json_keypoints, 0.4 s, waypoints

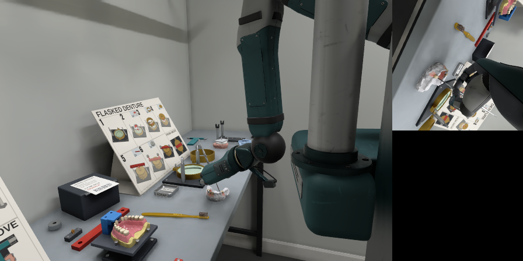R 297 406 64, 84 34 -43, -47 85 -25, 0, tips 17 36 106, 20 51 108, 6 45 63. Base. Camera -398 249 364, 94 27 -22, 27 -96 -4
{"arm": {"points": [196.7, 365.4, 115.9, 301.8, 397.4, 66.6, 292.4, 414.4, 61.6], "thumb": [17.5, 35.7, 106.2], "index": [20.0, 50.8, 108.0], "middle": [6.3, 44.8, 62.8]}, "base": [0.0, 0.0, 0.000]}

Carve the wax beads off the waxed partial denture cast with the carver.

{"arm": {"points": [196.4, 365.3, 115.2, 301.8, 398.0, 67.0, 292.2, 414.6, 61.4], "thumb": [18.4, 44.8, 102.1], "index": [21.2, 40.8, 100.0], "middle": [6.2, 44.9, 63.5]}}
